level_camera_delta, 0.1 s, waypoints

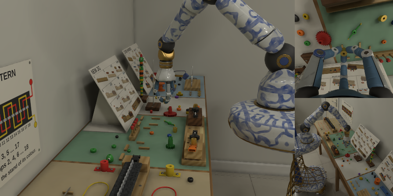R 79 403 1383, -1 100 0, -74 -1 -67, 12, tips 0 -14 145, 12 7 145, -12 6 145. Base. Camera 503, 0 27 96, 100 1 0

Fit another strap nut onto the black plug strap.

R515496488500479499488t500513493i483490489m518490489 B500500500
